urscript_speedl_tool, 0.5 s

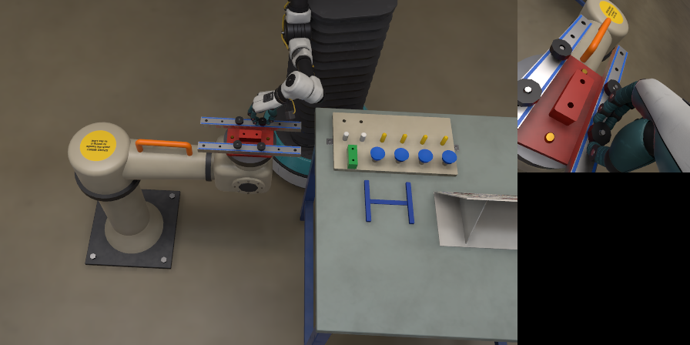R 51 1614 1069, -1 100 -1, -100 -1 8, 23, tips 17 29 124, 24 66 126, 6 67 125, -10 43 56, -22 42 51. Base. Camera 2524, 2 88 47, 100 -2 0

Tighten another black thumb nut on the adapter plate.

speedl(in_tool([0.000, 0.001, 0.001, 0.01, 0.00, -0.54]), a=5)
rq_move(178)
set_thumb([0.002, -0.020, 0.003])
set_index([0.003, 0.017, 0.003])
set_middle([0.000, 0.016, 0.003])
set_ring([0.000, 0.000, 0.000])
set_little([0.000, 0.000, 0.000])
set_base([0.000, 0.000, 0.000])
